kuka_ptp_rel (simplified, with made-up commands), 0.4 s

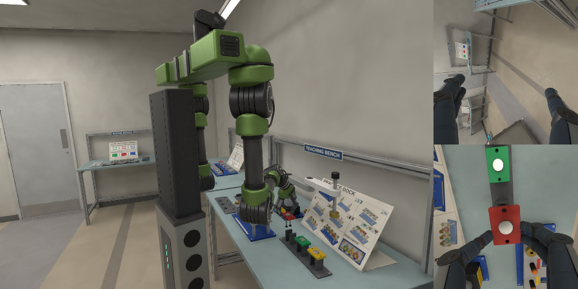R joints -35 -3 105 -30 -75 -130, 442 -31 975, 0 0 -100, -97 25 0, 40, tips 0 -27 144, 12 29 146, -12 29 146. L joints 88 -12 135 0 -108 0, 94 631 1134, 3 82 -58, -2 -58 -82, 126, tips 0 75 145, 12 -74 147, -12 -74 147. Torso joints 801. Base. Camera -382 -790 1522, 49 86 -16, 86 -50 -6

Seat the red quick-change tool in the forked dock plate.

R: PTP_REL {A1 -10.66, A2 5.73, A3 -0.31, A4 -3.49, A5 -10.08, A6 5.02}
R: GRIP(24.9)
